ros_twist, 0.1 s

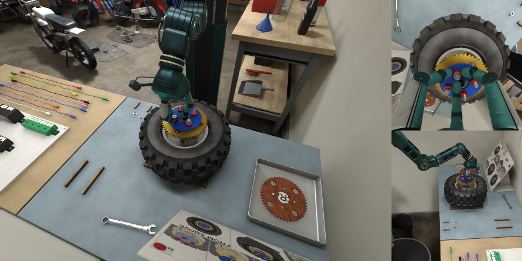R 596 30 219, 0 -1 -100, -99 16 0, 23, tips 0 -20 152, 17 10 153, -17 10 152. Base. Camera 961 175 615, -63 -13 -77, -22 98 1

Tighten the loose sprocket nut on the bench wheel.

twist: {linear: {x: -0.004, y: -0.001, z: -0.001}, angular: {x: 0.00, y: 0.03, z: 0.09}}
gripper: {position: 0.023}
thumb: {thumb_x: 0.000, thumb_y: 0.000, thumb_z: 0.000}
index: {index_x: 0.000, index_y: 0.000, index_z: 0.000}
middle: {middle_x: 0.000, middle_y: 0.000, middle_z: 0.000}
cmd_vel: {linear: {x: 0.000, y: 0.000}, angular: {z: 0.00}}
